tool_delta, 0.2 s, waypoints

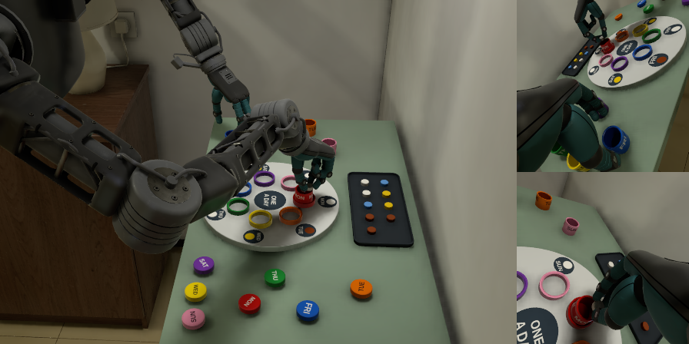R 99 729 1003, 0 100 0, 80 0 60, 9, tips 15 33 125, 24 57 126, 6 57 125, -10 40 62. L -79 736 1268, 0 100 0, -78 0 63, 59, tips 15 -10 125, 24 -84 126, 6 -84 125, -10 -40 66. Base. Camera 799, -1 57 82, 100 1 0

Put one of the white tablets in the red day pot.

R509496504500500500491t501506499i499496499m500498499r500500500 L500500500500500500501t500500500m500500500r500499500
